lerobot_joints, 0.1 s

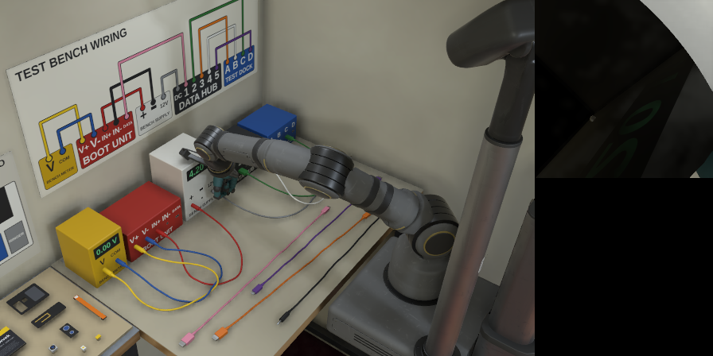R joints -45 54 -52 73 18 68 91, 565 73 34, 5 26 -96, 3 -97 -26, 0, tips 15 34 90, 16 45 91, 5 37 53. Torso joints 502. Base. Camera -228 942 995, 48 -64 -61, -79 -61 2
{"j1.pos": -45.4, "j2.pos": 53.7, "j3.pos": -51.9, "j4.pos": 73.0, "j5.pos": 18.4, "j6.pos": 67.7, "j7.pos": 91.1, "grip.pos": 0, "thumb_x.pos": 14.7, "thumb_y.pos": 33.9, "thumb_z.pos": 89.6, "index_x.pos": 15.8, "index_y.pos": 45.0, "index_z.pos": 91.1, "middle_x.pos": 5.2, "middle_y.pos": 37.3, "middle_z.pos": 53.4, "t1.pos": 501.8, "forward.pos": 0.0, "left.pos": 0.0, "turn_left.pos": 0.0}

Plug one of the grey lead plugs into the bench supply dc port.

{"j1.pos": -44.4, "j2.pos": 55.0, "j3.pos": -51.9, "j4.pos": 70.4, "j5.pos": 19.0, "j6.pos": 69.7, "j7.pos": 93.1, "grip.pos": 0, "thumb_x.pos": 19.0, "thumb_y.pos": 54.8, "thumb_z.pos": 73.3, "index_x.pos": 20.9, "index_y.pos": 25.0, "index_z.pos": 75.5, "middle_x.pos": 5.2, "middle_y.pos": 37.4, "middle_z.pos": 53.4, "t1.pos": 501.8, "forward.pos": 0.1, "left.pos": 0.0, "turn_left.pos": 0.0}
